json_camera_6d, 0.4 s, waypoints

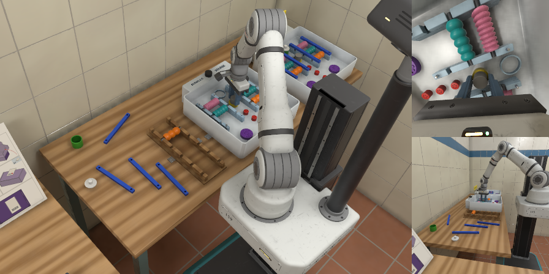R 117 -157 1735, -7 66 75, -47 -68 56, 36. Base. Camera 1255, 7 -66 -75
{"arm": {"position": [0.117, -0.157, 1.735], "rotation": [-0.877, 0.317, -0.360, -0.475, -0.682, 0.556], "gripper": 0.036}, "base": [0.000, 0.000, 0.000]}

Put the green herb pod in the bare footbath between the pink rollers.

{"arm": {"position": [0.117, -0.162, 1.731], "rotation": [-0.882, 0.311, -0.355, -0.467, -0.685, 0.560], "gripper": 0.041}, "base": [0.000, 0.000, 0.000]}
